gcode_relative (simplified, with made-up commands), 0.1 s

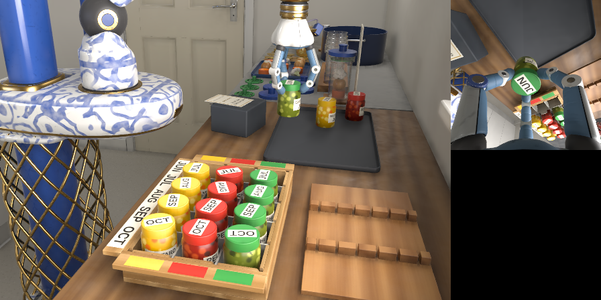R 517 -21 167, 0 1 -100, 46 -89 -1, 42, tips 0 -30 146, 25 15 146, -24 15 146. Base. Camera 612 -1012 427, -22 89 -39, 97 24 0

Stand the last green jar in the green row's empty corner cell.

G91 G1 X-0.7 Y-24.1 Z-0.5 A-0.3 B-0.2 C-0.9 S27.5
